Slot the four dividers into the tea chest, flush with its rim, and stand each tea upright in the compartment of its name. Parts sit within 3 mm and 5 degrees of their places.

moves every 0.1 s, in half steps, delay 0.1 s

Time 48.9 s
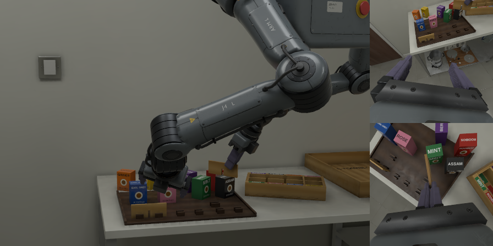C509 R539606669460587529559500580005e641530677 L487593567492556583595529490094e558520500

R569502552500536500500
R567500551502536501500
R569500552502534501500
R573500556500534500500
R581502559500534500500
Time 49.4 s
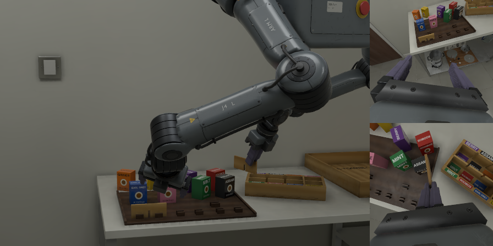C509 R560606685473587542585500553005e658525677 L487593567492556583595529490094e557520500

R582506560500534500500
R580508557500536500500
R572510553501536498500
R563514545501536498500
R557518539500536500500e518508475
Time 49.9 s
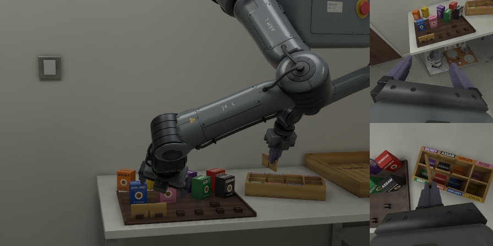C509 R581608699489587548598500522005e669522673 L487593567492556583595529490094e558520500

R548522531500536500500
R537526524500536500500
R525526518500534500500
R519528511500532500500
R511526505501524498500
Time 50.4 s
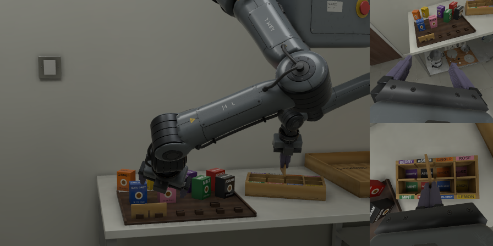C509 R591615705505587549599500489005e668527667 L487593567492556583595529490094e558520500

R504522502501514498500
R501512503500508500500
hold
hold
hold
hold
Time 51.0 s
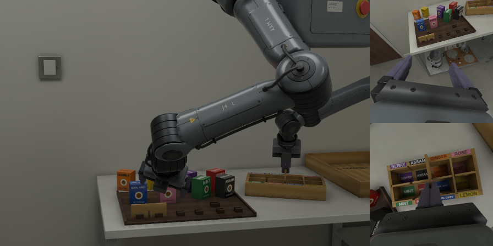C509 R591618706509587548598500482005e666530666 L487593567492556583595529490094e558520500

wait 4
R500506500
R500510500503500499500
R500508500
R500504500
R503504499
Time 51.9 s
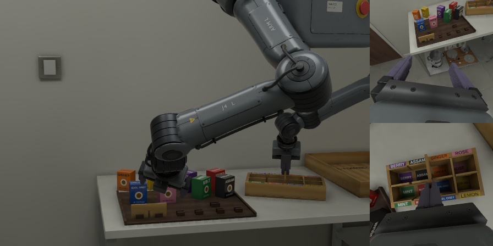C509 R591620706509586549598500482005e665529667 L487593567492556583595529490094e557520500

hold
R502502501
R501502503
R499502502
R499502497
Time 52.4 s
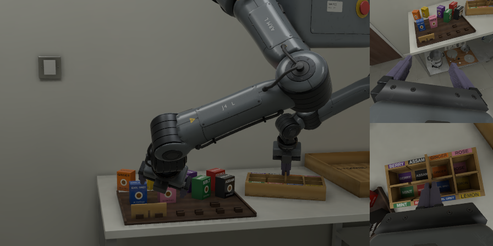C509 R592621706509587549598500482005e665529667 L487593567492556583595529490094e557520500

R499502497
R499504502
R499506502
R500504500
hold
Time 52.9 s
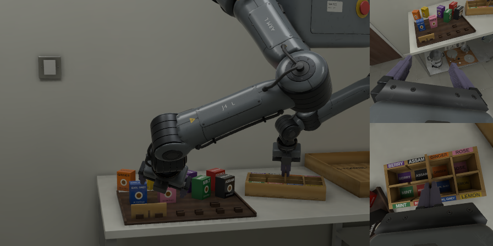C509 R592622706509586549598500482005e664530667 L487593567492556583595529490094e557520500

R500502500
hold
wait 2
R500504500
R500508500
R500512500
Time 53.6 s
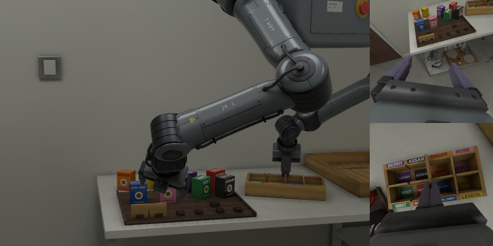C509 R592623706509586549598500482005e664530667 L487593567492556583595529490094e558520500

R500512500
R500510500
R498510499
R501512498
R501512498499500502500
